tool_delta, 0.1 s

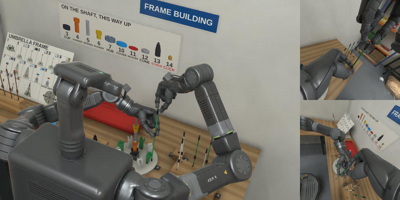R 88 846 1109, -26 96 -13, -44 0 90, 5, tips 15 33 124, 16 61 126, 7 44 73, -10 41 66, -22 40 59. L 78 967 1104, 39 54 -75, -86 -7 -51, 0, tips 15 -36 124, 16 -54 125, 6 -45 65, -10 -42 57, -22 -41 52. Base. Camera 1247, 4 59 80, 100 -6 0

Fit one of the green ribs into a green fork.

R501506468500500500501t500500500i500500500m500500500r500500500l500500500 L497503499503501497500t501493498i501507497m500500500r500500500l500500500 B500500500
